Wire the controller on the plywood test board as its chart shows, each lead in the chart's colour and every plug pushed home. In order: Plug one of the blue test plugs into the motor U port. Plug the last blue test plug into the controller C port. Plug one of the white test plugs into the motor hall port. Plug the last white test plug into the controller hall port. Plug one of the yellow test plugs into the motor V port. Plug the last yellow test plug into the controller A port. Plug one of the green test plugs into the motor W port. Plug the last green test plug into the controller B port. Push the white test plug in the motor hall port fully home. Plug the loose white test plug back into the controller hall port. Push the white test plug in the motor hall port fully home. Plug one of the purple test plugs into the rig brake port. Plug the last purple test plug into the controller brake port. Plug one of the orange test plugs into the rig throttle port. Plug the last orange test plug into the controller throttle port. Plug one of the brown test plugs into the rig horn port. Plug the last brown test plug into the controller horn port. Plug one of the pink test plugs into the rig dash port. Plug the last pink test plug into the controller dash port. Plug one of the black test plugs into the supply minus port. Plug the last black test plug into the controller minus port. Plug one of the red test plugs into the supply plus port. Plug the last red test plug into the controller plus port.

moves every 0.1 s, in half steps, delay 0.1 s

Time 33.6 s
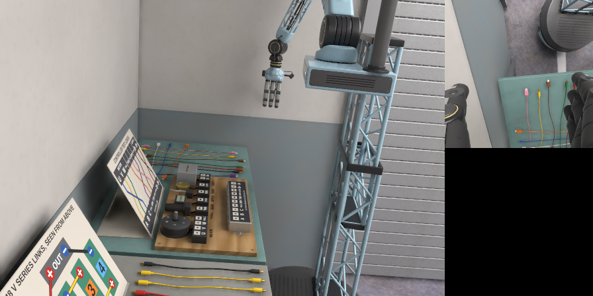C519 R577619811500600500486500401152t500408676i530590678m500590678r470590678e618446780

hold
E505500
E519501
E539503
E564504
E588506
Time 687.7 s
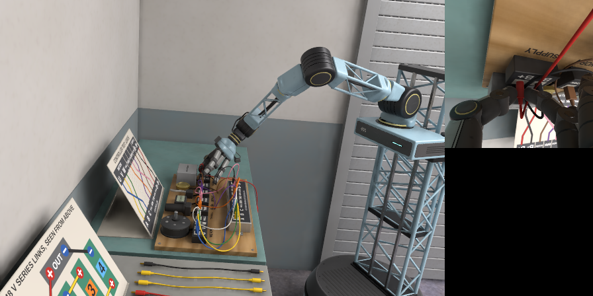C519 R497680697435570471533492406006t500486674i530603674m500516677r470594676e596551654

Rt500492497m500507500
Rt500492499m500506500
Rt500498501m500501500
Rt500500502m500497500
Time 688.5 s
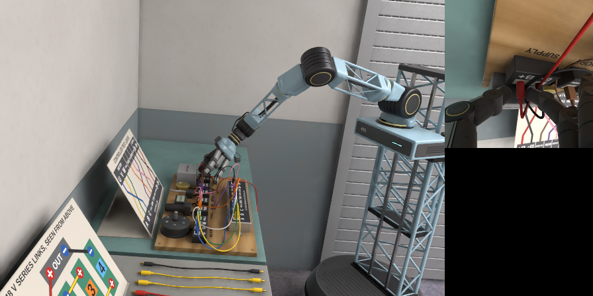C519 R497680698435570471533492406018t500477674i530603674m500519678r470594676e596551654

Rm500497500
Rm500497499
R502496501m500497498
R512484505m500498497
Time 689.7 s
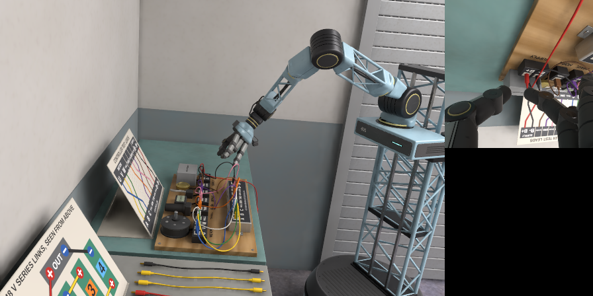C519 R520664712438574473533493406019t500476676i530603674m500518678r470594676e603534656

R628506498511498480500e540468465
R629504502511498480500e541468467
R628506500511498480500e539472469
R628508498511498480500e539476469
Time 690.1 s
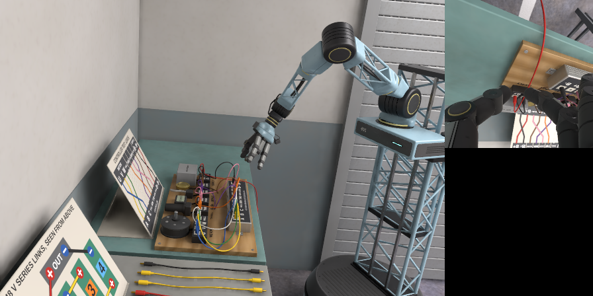C519 R547665712449583479533497406019t500476676i530603674m500518678r470594676e611527648

R621516497510498483500e531488469
R589550493505498495500e493518496
R552592486498500507500e446538539
R525612485495500514500e419556571
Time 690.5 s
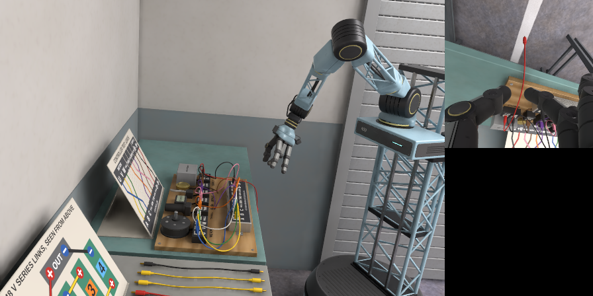C519 R570668711457589484534500406019t500476676i530603674m500518678r470594676e616525643

R515608488494500516500e412568583
R512600484492498519500e415580580
R511594485492498517500e430600556
R508580490493500514500e450600521
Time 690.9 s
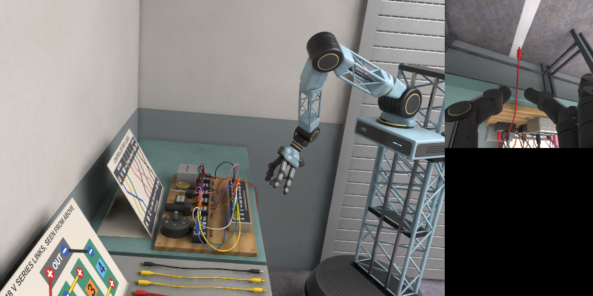C519 R576693707446582480534500406019t500476676i530603674m500518678r470594676e598540658

R506560490496500509500
R504536493498498507500
R501516498
hold
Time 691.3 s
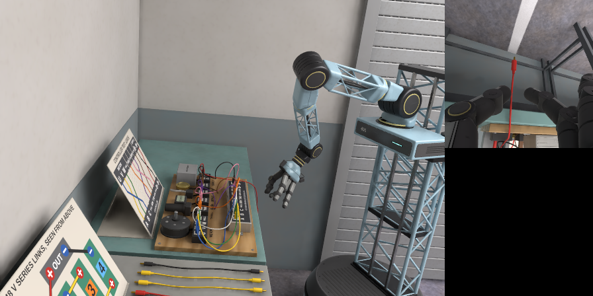C519 R577706705440577478535500406019t500476676i530603674m500518678r470594676e591557661

hold
R490516501501500496500i500516488m500504500r500524486
R477532500502498491500t500497500m500507500
R467546500503496489500r500521487
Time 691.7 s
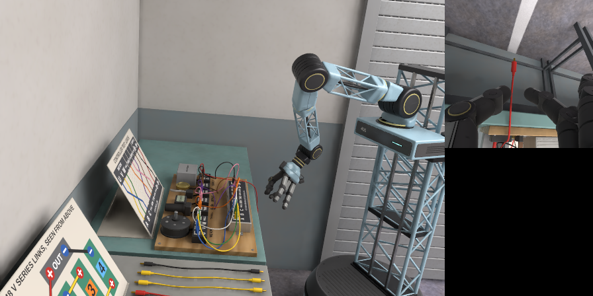C519 R576708705441577478535500406020t500476676i530604673m500519678r470599674e591559661

R463552499505496486500t500497500r500513490
R462554497505498486500i500507495r500508493
R466552495504498491500i500507494
R471544493i500506495
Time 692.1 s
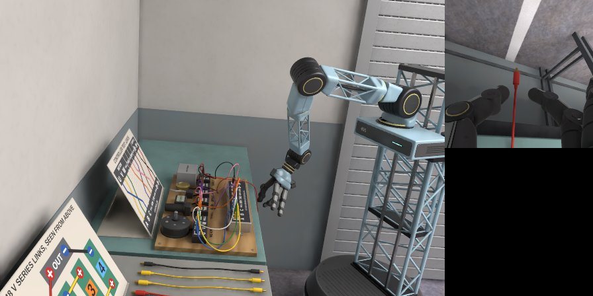C519 R569717705447582478537499407028t500473676i530613667m500525678r470621660e590563661

R479534491i500505496
R490518494i500506495
R498506499i500505496
Ri500505496
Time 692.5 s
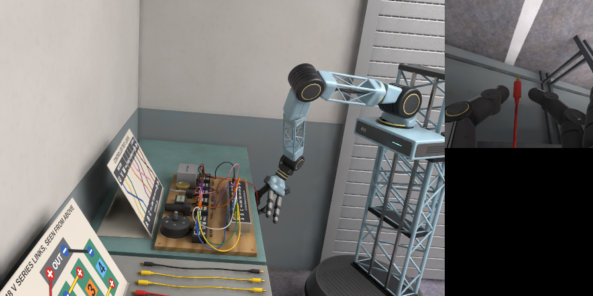C519 R564727704450584479538499407029t500473676i530617664m500525678r470624657e589568661

Ri500505496
Rt500503500i500506494m500499500
Rt500506500m500495500
R498498501
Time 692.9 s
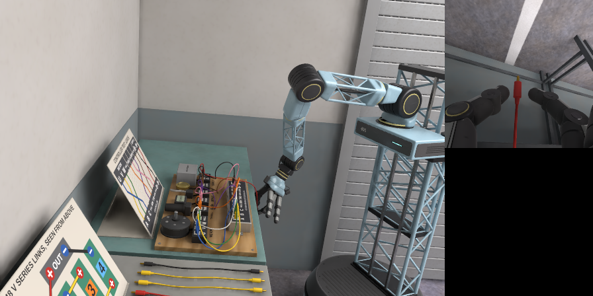C519 R564727704450584479538499407028t500474676i530621660m500525678r470624657e589568661

Rt500506500m500495500
Rt500506500m500495500
Rt500506500m500495500
Rt500506500m500495500
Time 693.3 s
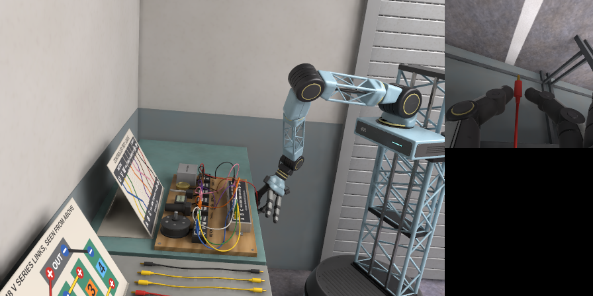C519 R563726704450584479538499407015t500480676i530619662m500519678r470624657e589568661

Rt500506500m500495500
Rt500501499m500499499
Rt500509496i500503497m500486494r500497503
R502498501t500517491i500499500m500473486r500495505
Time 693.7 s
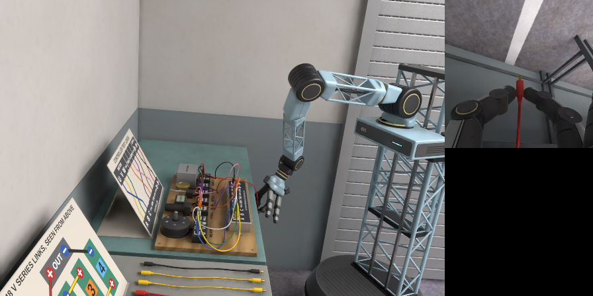C519 R563726704450584479538499407010t500484676i530619662m500517678r470624657e589568661

R514484507t500523488i500496503m500465481r500493506
R528464511t500522489i500495504m500467482r500492506
R538438513500496500500i500496503r500492506
R537414507498492501500i500497502m500467482r500492506
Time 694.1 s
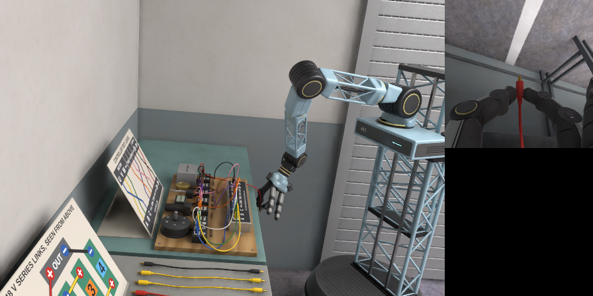C519 R568721705450584479538499408006t500486675i530611668m500515677r470616664e589565661

R521392493494482502500r500492505
R502378477492474502500r500492505
R490372470492470502500i500501499r500492505
R485370465492468502500r500492505
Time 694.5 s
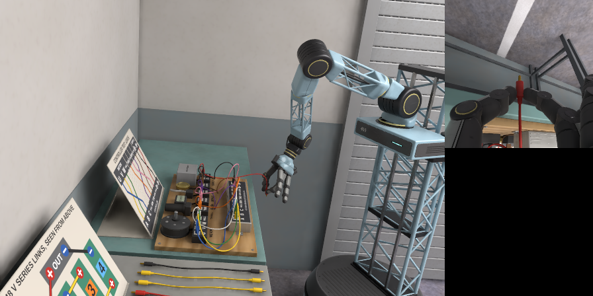C519 R571697703452582469551497414006t500486675i530606672m500515677r470607670e594545663

R478372462490466503500r500492505
R470380456490466503500e559392520
R448400443490466503500e552418509
R424420429493468504500e539448500
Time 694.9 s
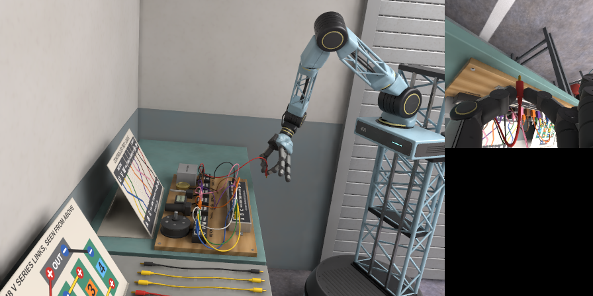C519 R566671693460579454570494429006t500486675i530603673m500515677r470599675e606519667

R406446423493470504500e519480495
R396466419492474502500e501506489
R394480418492476502500
R399488421493478504500
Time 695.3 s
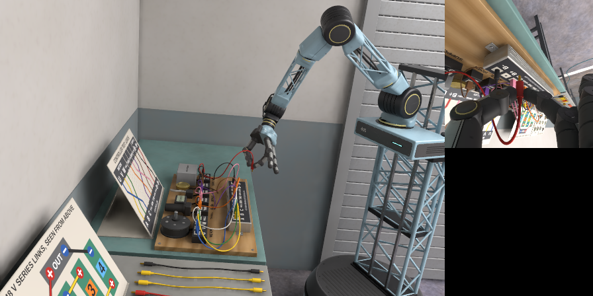C519 R546661677470576442583492445006t500486675i530603673m500515677r470598676e611513666

R420514440495484503500
R447542462497492503500
R470554481499496502500
R486546493
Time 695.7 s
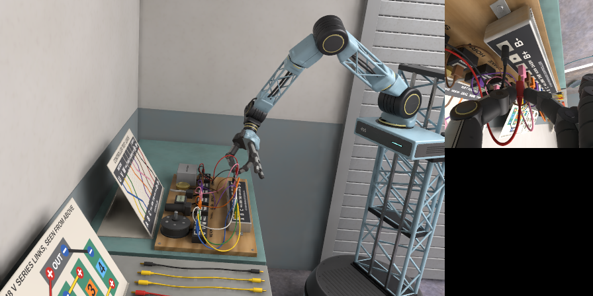C519 R531665665476574437589491455006t500486675i530603673m500515677r470598676e605522664

R496526501
R501510502
hold
hold
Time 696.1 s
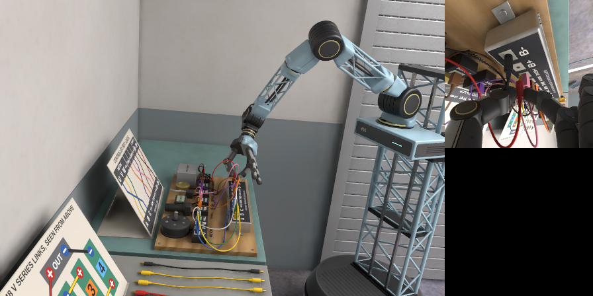C519 R530670665475574437589492455006t500486675i530603673m500515677r470598676e602528664

hold
R499506502501500502500
R499512502503500505500
R501514502
R501514502502502501500
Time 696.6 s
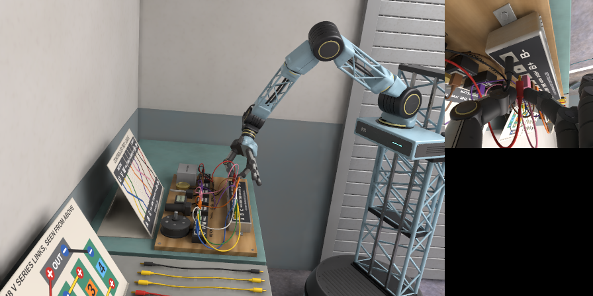C519 R529672665474574438589494455006t500486675i530603673m500515677r470598676e602528664

R501514502
R502512499500500500500
R502510499
R500510500
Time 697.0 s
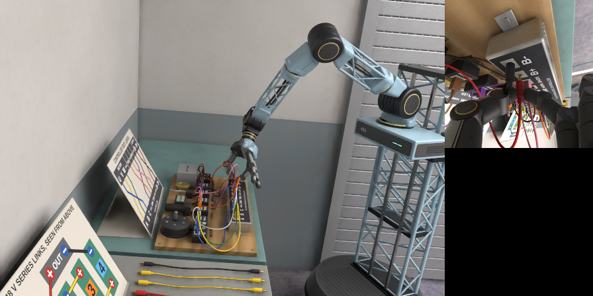C519 R529674665473574439589495455006t500486675i530603673m500515677r470598676e601530663

R500508500
hold
hold
R500512500
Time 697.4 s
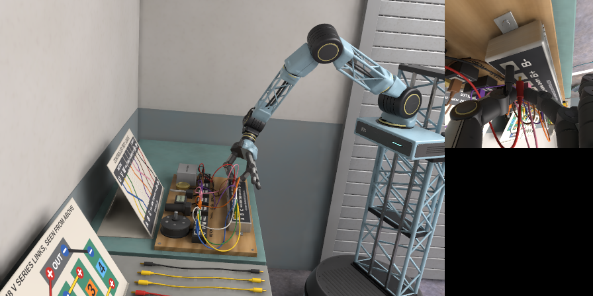C519 R529675665473574439589495455006t500486675i530603673m500515677r470598676e601530663

R500520500
R500522500
R500524500
R500526500e492520494
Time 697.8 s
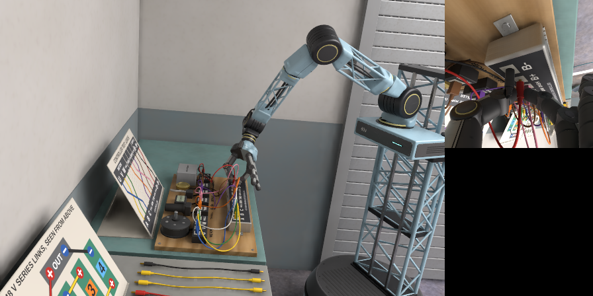C519 R529676665473574439589495455006t500486675i530603673m500515677r470598676e600532663

R502526499
R502520499
hold
hold
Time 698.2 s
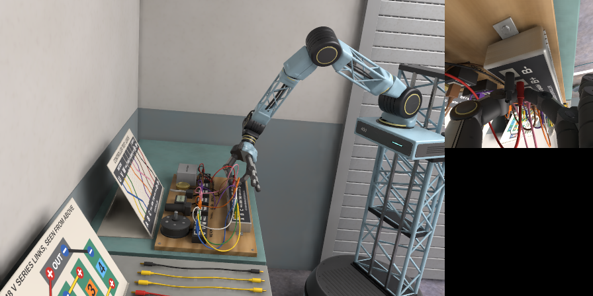C519 R529678665473574438589495455006t500487674i530603673m500516677r470598676e600533663

R500510500
R500500500
R500496500
R500494500
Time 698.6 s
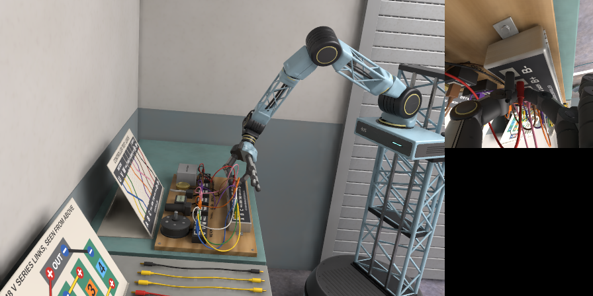C519 R529677665473574439589495455006t500486674i530603673m500516677r470598676e600533663

R500494500
hold
hold
R501502502
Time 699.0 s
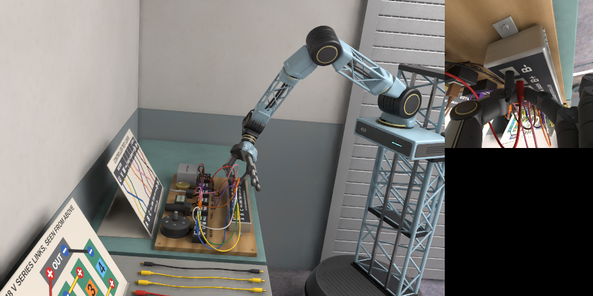C519 R529677665473575439589495455006t500486675i530603673m500515677r470598676e600532662

R501508502
R501514502
R500518500
R502518499
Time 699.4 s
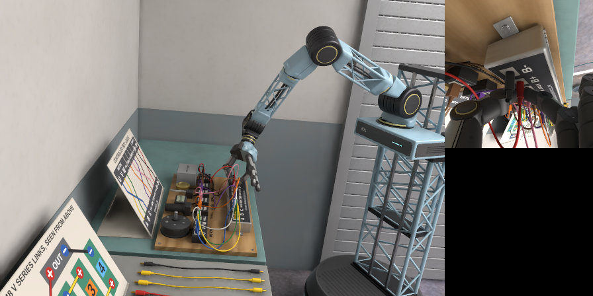C519 R529677665473574439589495455006t500486674i530603673m500515677r470598676e600533663

hold
hold
R502510499m500467483r500501499
R502506499t500509495m500479490r500508495
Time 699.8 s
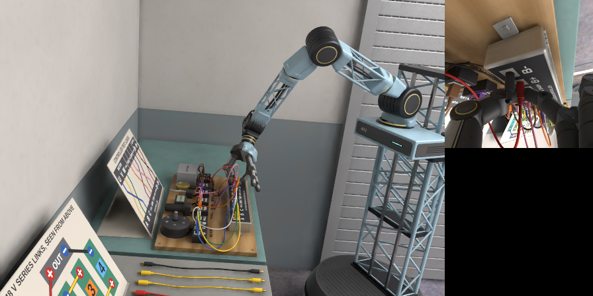C519 R529677665473574438589495455006t500486674i530603673m500516677r470598676e600533663

R502504499t500488500i500512491m500504499r500519488
R500502500t500477501i500520485m500522501r500519488
R501502502t500477502m500526502r500516489
R501500504t500473501r500511491
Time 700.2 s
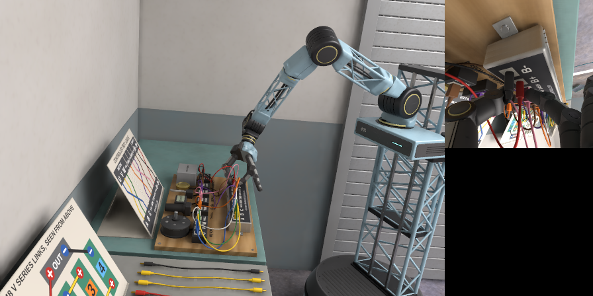C519 R529677665473574439589495455028t500474675i530613667m500526677r470616665e600533663

R503492505t500478500i500508493m500509500
R504482507t500489500m500502500r500504496
R505468513t500500501i500505496r500503497
R509456520t500505500r500504497
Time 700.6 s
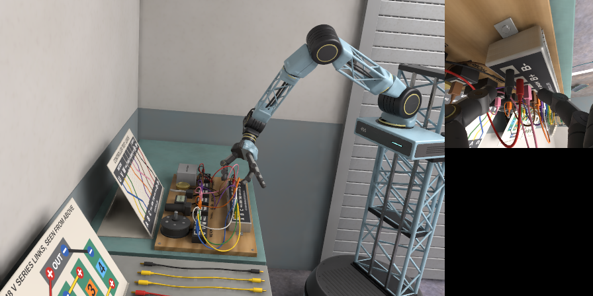C519 R530675667473574439589495455064t500453675i530621661m500540678r470622660e601531663

R514436531t500505500r500505496
R516418539r500503497e533440514
R514396529500502500500
R508386506502506499500
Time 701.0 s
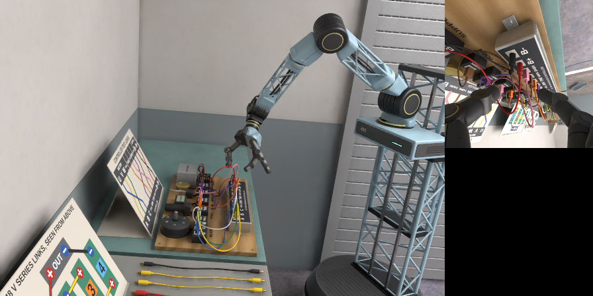C519 R533660674472574439589495454059t500457676i530625657m500540678r470624657e606521666

R506404476503520495500r500503498
R508436450504536493500
R510466435506544492500r500502498
R511482433508548492500
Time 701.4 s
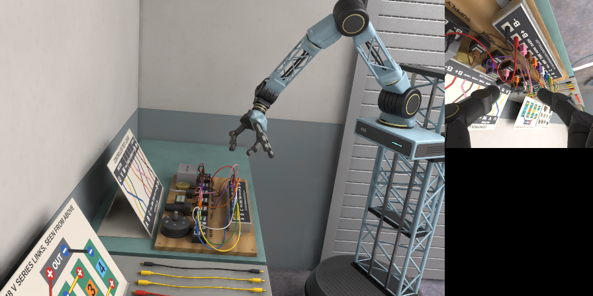C519 R534642667464576447578494438059t500458676i530625657m500540678r470624657e621504663

R510490435508548492500
R510492435509548494500e576476443
R510492435509550494500e573480446
R509492438509548494500e564482459
